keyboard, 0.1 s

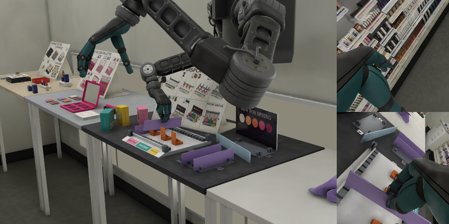R -40 529 1914, -5 100 -4, 56 0 -83, 0, tips 15 39 124, 23 53 125, 6 52 125, -10 42 56. L -166 185 1165, 0 100 0, 100 0 9, 96, tips 15 12 123, 21 -106 124, 4 -106 125, -12 -107 122. Base. Camera 617, -1 25 97, 100 4 0

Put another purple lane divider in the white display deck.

R> a2 f3 s1 k1 q1 l1
